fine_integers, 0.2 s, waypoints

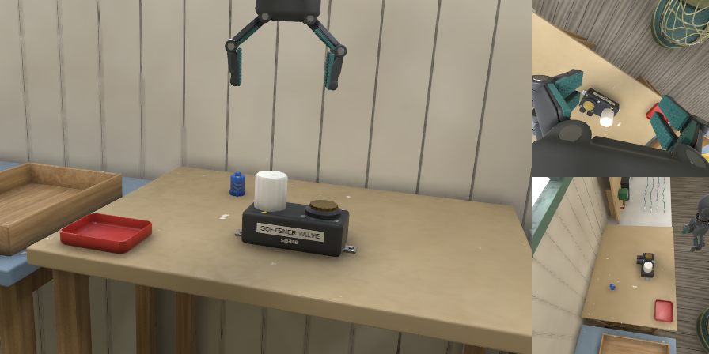R 544 -488 305, 1 0 -100, 0 100 0, 112. Base. Camera -216 -457 386, 96 -2 -26, -1 -100 4
54374,-48826,30492,3,31356,-6,11193,0,0,0

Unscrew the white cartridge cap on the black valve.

54844,-48860,30197,0,31417,-2,11194,3701,0,2
